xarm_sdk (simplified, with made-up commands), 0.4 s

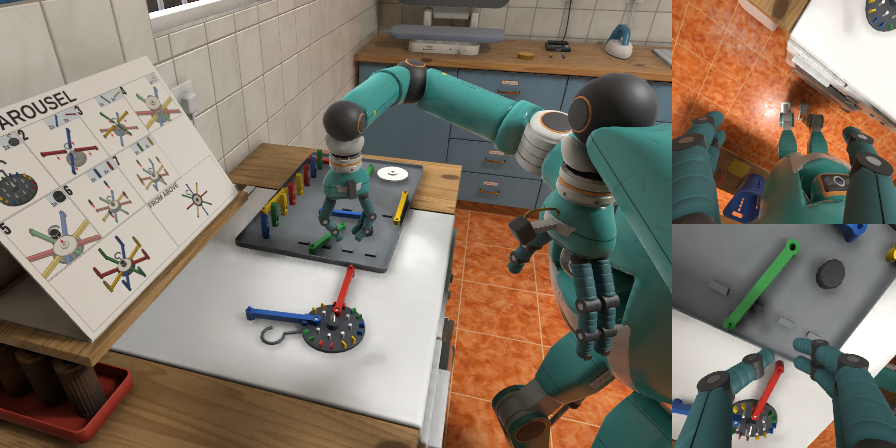R 483 -273 68, -3 1 -100, -100 2 4, 20, tips 0 -19 146, 12 18 146, -12 18 147. L 346 136 206, 0 0 -100, 0 -100 0, 126, tips 0 75 145, 12 -74 147, -12 -74 147. Base. Camera 707 483 589, -21 -82 -54, -97 26 -1
right.set_servo_cartesian([482.8, -272.6, 67.8, 178.0, 0.8, -91.0])
right.set_gripper_position(136)
right.move_thumb(0.0, -19.1, 145.5)
right.move_index(11.5, 17.9, 146.4)
right.move_middle(-11.5, 18.3, 146.9)
left.set_servo_cartesian([345.9, 135.8, 206.2, 179.9, 0.0, 0.0])
left.set_gripper_position(850)
left.move_thumb(0.0, 75.1, 145.4)
left.move_index(11.5, -74.1, 146.5)
left.move_middle(-11.5, -74.1, 146.5)
base.move(0.0, 0.0, 0.0)

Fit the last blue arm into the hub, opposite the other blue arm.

right.set_servo_cartesian([455.7, -363.6, 64.7, 178.8, 1.6, -51.7])
right.set_gripper_position(135)
right.move_thumb(0.0, -19.3, 145.5)
right.move_index(11.5, 18.4, 146.4)
right.move_middle(-11.5, 17.7, 146.9)
left.set_servo_cartesian([346.0, 136.0, 206.2, 180.0, 0.0, 0.0])
base.move(0.1, 0.2, 0.0)
